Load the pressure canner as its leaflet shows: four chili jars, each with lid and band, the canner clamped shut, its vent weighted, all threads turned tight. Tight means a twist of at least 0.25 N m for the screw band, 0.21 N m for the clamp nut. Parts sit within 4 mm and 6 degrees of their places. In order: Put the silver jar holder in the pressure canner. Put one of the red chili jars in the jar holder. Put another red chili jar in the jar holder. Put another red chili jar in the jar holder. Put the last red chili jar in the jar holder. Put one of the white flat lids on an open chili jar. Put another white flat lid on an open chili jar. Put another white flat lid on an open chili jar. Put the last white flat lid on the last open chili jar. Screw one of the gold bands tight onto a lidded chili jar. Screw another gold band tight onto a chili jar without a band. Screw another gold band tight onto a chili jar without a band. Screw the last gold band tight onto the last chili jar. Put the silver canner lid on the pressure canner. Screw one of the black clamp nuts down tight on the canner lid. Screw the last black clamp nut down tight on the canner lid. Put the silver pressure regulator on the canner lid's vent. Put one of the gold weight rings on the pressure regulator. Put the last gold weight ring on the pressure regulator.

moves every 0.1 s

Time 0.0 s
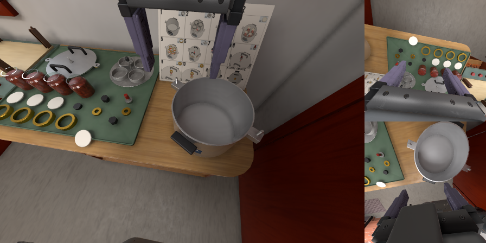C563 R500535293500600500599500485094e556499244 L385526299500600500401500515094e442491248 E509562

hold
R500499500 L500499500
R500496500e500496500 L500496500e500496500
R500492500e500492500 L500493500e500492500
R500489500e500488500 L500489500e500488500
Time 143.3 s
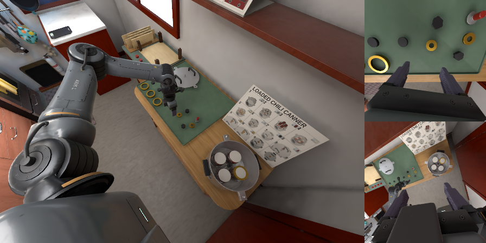C563 R556515282504598519542516410094e552496202 L480676363500600500549499413077e420571342 E547563

L459513542501473500500e484505497
L459514541501474501500e490505497
L461513540500475500500e495507499
L464512538500476500500e499505498
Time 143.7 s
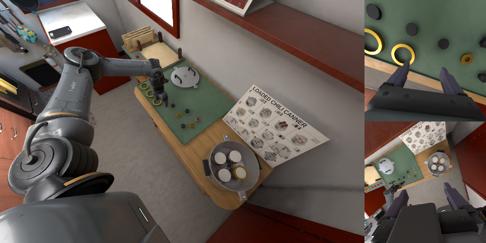C563 R556514282504598519542516410094e552496202 L462682381500600499580500439077e415573340 E547563

L471509530501481500500
L481506521501487500500
L488504512500492500500
L494502506500496500500
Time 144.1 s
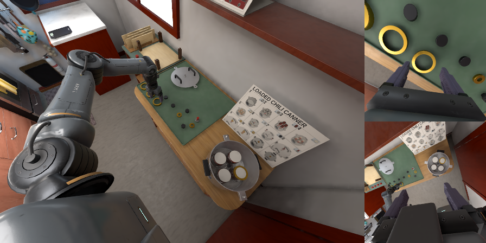C563 R556514282504598519542516410094e552496202 L453685391500600500591500458077e416576340 E547563

L498501503
hold
hold
hold
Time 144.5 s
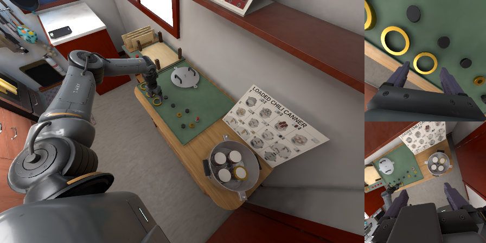C563 R556514282504598519542516410094e552496202 L452685392500600500592500460077e416576341 E547563

L500510500500500500509
L500519500
L501521499
L500517500
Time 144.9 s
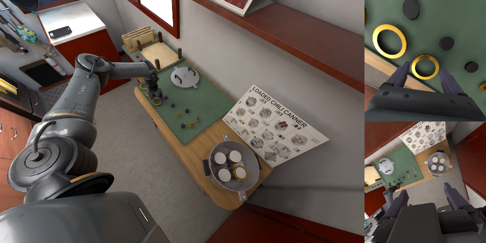C563 R556514282505598519542516410094e552496202 L452693392500600500592500460078e419579341 E547563

L500512500
L500507500
L500503500
hold
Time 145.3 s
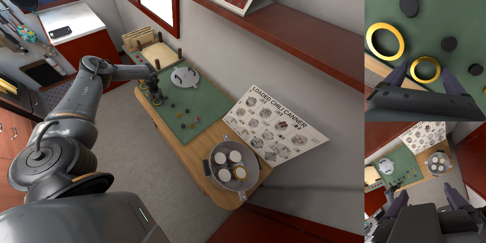C563 R556514282504598519542516410094e552496202 L452695392500600500592500460086e420581341 E547563

hold
L500500500500500500460
L500500500500500500460
L500500500500500500460
hold
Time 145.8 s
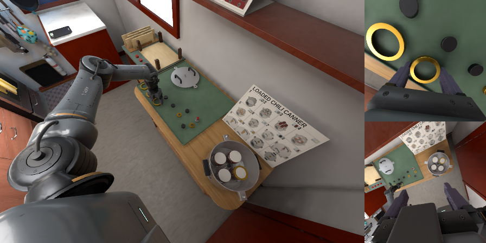C563 R556514282504598519542516410094e552496202 L452695392500600500592500460071e420581341 E547563

L500500500500500501460
L500500500500500500490
L501496498500499500490
L503488495500497500490
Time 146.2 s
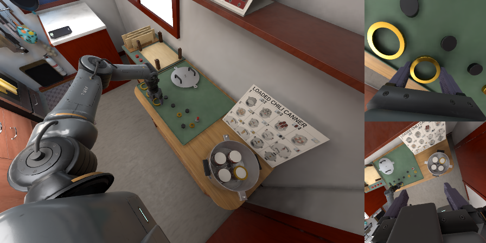C563 R556514282504598519542516410094e552496202 L452695392500600500592500460071e420581341 E547563

L511481487500493500500
L519477475500488500500
L528477465500484500500
L533479459500480500500
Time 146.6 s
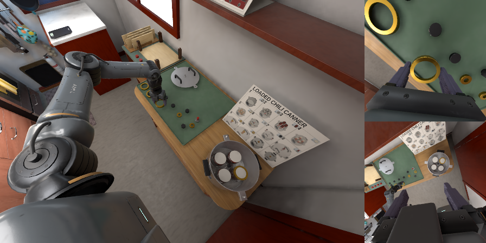C563 R556514282504598519542516410094e552496202 L462684379500600501598500481071e413576340 E547563

L535481456499478500500
L536483454499478500500e505494502
L536484454499478500500
L536485454500477500500
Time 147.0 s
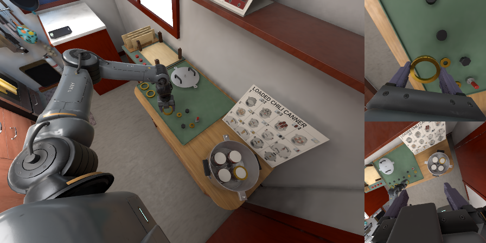C563 R556514282504598519542516410094e552496202 L476677362500600500599500510071e414574340 E547563

L536485454500477500500
L537485454499477500500
L536484454499477500500e531497506
L536484454499477500500
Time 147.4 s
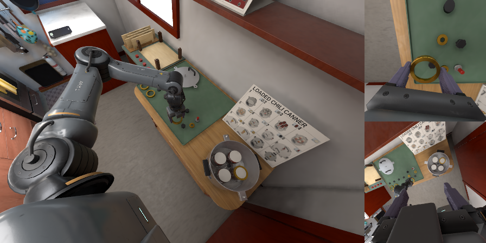C563 R556514282504598519542516410094e552495202 L494669339500600501588499548071e424573342 E547563

L536484455499477500500e541491504
L537485454499477500500e548483503
L537484454500478500500e550478499
L535485454500478500500e550482495
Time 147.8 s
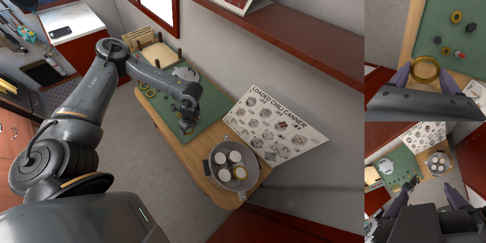C563 R556515282505598519542516410094e552496202 L510662318500600501566499575071e444568343 E547563

L536485454499477500500e554480489
L536486454499476500500e554483485
L537487454500476500500e555484480
L537490453499477500500e553484476
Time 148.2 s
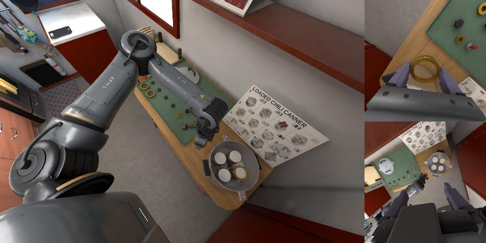C563 R556515282505598519542516410094e552496202 L527657298500600500536500593071e468560337 E547563

L537492453499477500500e551486472
L537494454500477500500e548495470
L537496453500477500500e546504467
L537500452500477500500e544508464
